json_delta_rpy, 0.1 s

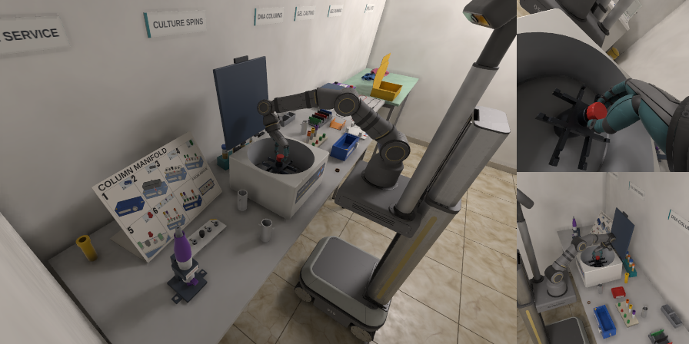R 445 197 926, -1 1 -100, -96 29 1, 32, tips 13 17 105, 17 61 106, 4 61 105. Base. Camera 23 1004 1517, 44 -67 -60, -81 -58 5

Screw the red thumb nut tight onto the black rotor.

{"arm": {"grip": 0.17, "thumb": {"thumb_x": 0.5, "thumb_y": 6.4, "thumb_z": -1.5}, "index": {"index_x": 0.1, "index_y": -4.0, "index_z": -1.1}}}
